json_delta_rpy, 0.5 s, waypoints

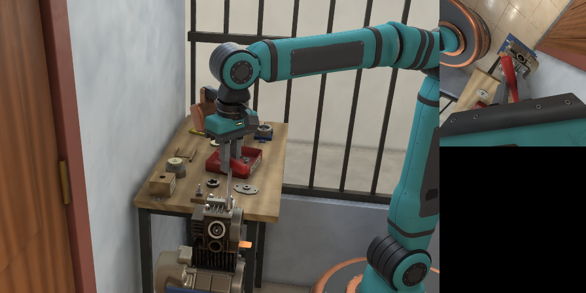R 563 179 221, 0 0 -100, 77 64 0, 18. Base. Camera 590 1138 712, 0 -91 -42, -100 -1 3

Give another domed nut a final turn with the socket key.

{"arm": {"position": {"x": 20.0, "y": -1.9, "z": 12.0}, "rotation": {"roll": 0.0, "pitch": 0.2, "yaw": 52.0}, "grip": 0.00}, "base": {"forward": 0.0, "left": 0.1, "turn_left": 0.0}}
